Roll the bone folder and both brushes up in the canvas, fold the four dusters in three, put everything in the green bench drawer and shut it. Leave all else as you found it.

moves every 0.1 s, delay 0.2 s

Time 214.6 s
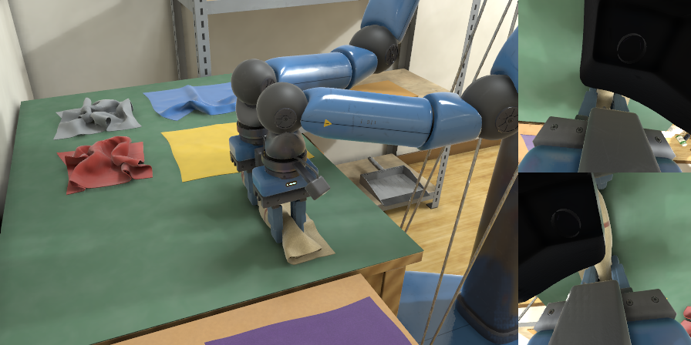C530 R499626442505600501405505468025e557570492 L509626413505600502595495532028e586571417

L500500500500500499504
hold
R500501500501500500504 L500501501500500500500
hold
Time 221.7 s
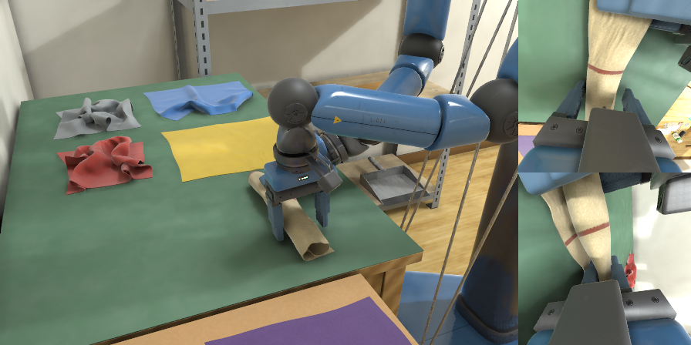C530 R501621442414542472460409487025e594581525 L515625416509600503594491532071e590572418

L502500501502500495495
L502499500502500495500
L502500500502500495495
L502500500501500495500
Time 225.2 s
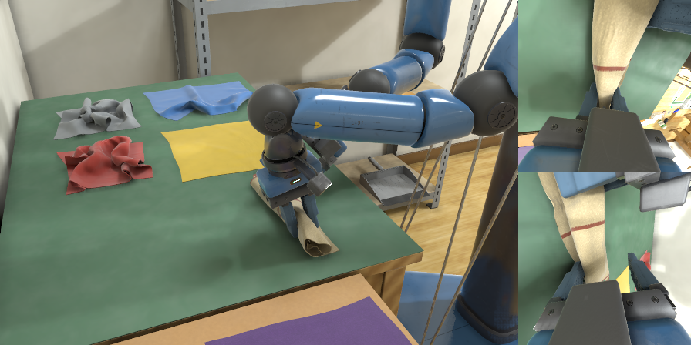C530 R506617445430567477436426479082e593581524 L516625416523597507592476531028e583569417

R497503498505500485500
R497504499505500485500
R497504499505500485500
R498505499506500486500
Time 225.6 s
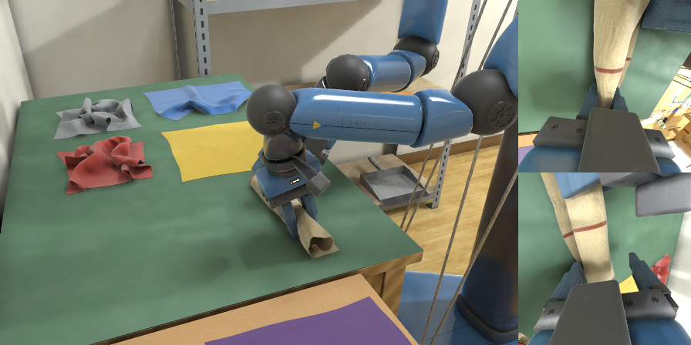C530 R505618444447583482421444474086e587581516 L516625416523597507592475531027e582568417

R498505499505500486500
R498505500505500485500
R498506500505500485500
R498507499505500485500
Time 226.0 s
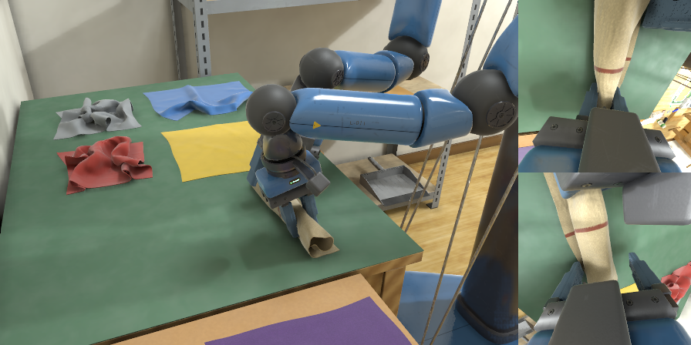C530 R504621444467594489411465470086e578579507 L516625416523597507592475531027e582568417

R498507499506500485500
R499506499505500486495
R500503500504500490500
R501501500502500493495
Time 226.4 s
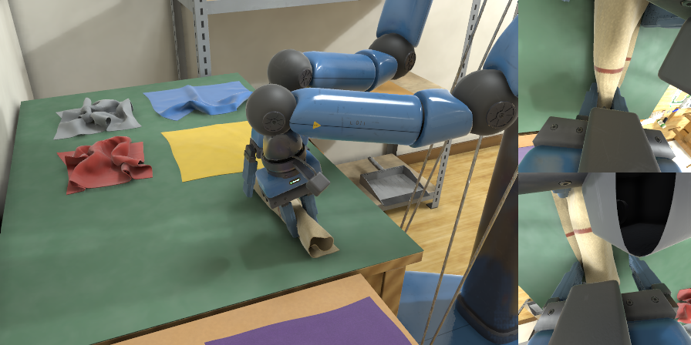C530 R503623444487599495406486469086e568575499 L516625416523597507592475531027e582568417

R501500500501500495495 L501500500
R502500501502500495500
R502500501502500495495
R501499500502500496500
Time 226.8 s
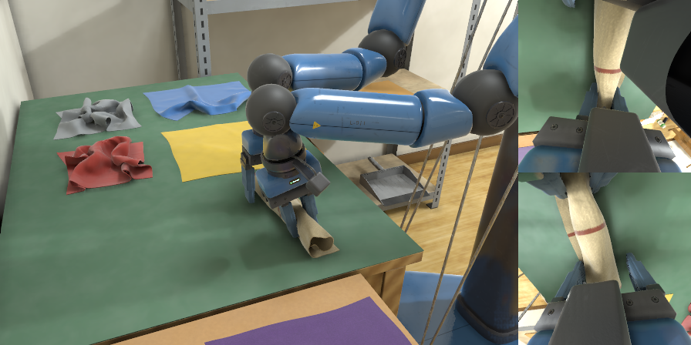C530 R504625444502600500405502468076e562573496 L516625416523597507592475531027e582568417

R501500500502500496495
R502500500502500495500
R502500501501500495495
R501500501501500495500
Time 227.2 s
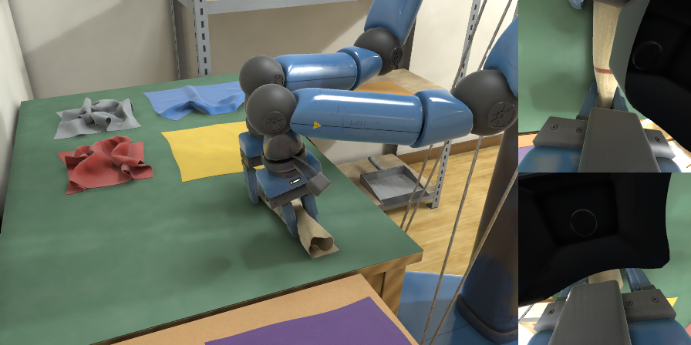C530 R504625444509600503406510468066e560571494 L516625416523597507592475531027e582568417

R501500500502500495495
R502499500502500495500
R502500501502500495495
R501500500502500496500
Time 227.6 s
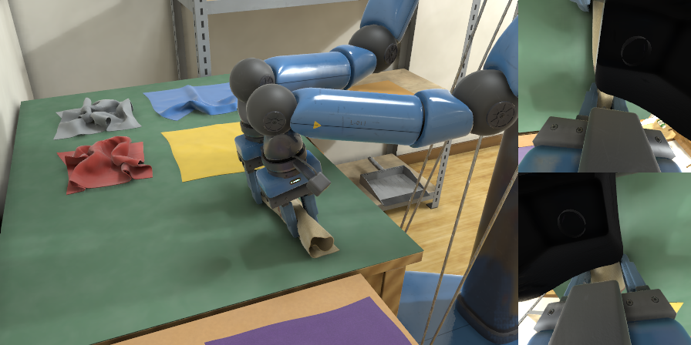C530 R505625444517598505407518469056e556569492 L516625416523597507592475531027e582568417

R501500500501500497495
hold
R500499500500500500495
hold
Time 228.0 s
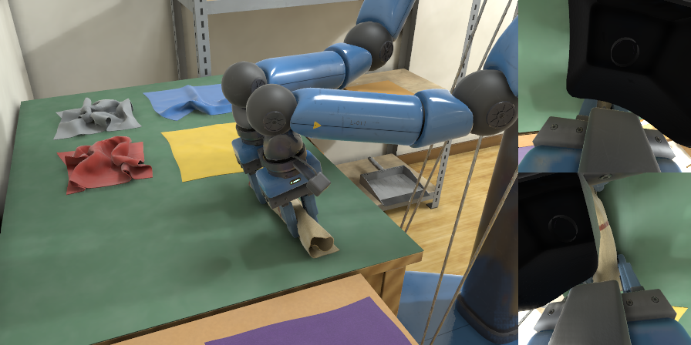C530 R505625444523597508408524469047e554567490 L516625416523597507592475531027e582568417

R500500500500500500495
hold
R500500500500500500495
hold
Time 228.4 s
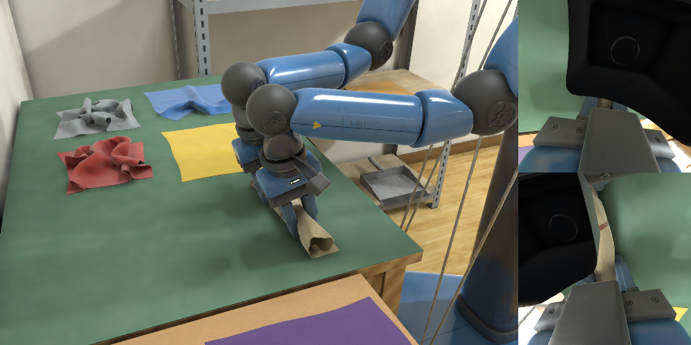C530 R505625444523597508408524469037e554567490 L516625416523597507592475531026e582568417

R500500500500500500495
hold
R500500500500500500495
hold
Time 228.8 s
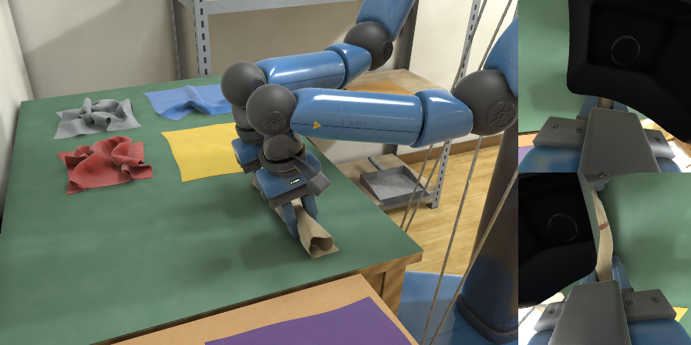C530 R505625444523597508408524469028e554567490 L516625416523597507592476531026e582568417

R500500500500500500495
hold
R500500500500500500495
hold
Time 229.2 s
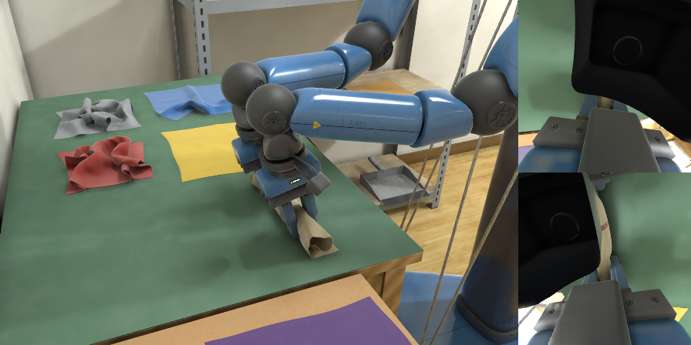C530 R505625444523597508408524469022e554567490 L516624416523597507592476531026e582568417

R500500500500500500495
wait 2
R500501499498501506500 L500501500499500506500
R499501499496501511500 L500501499497500511500
R500501500496500513500 L501501500495501513500
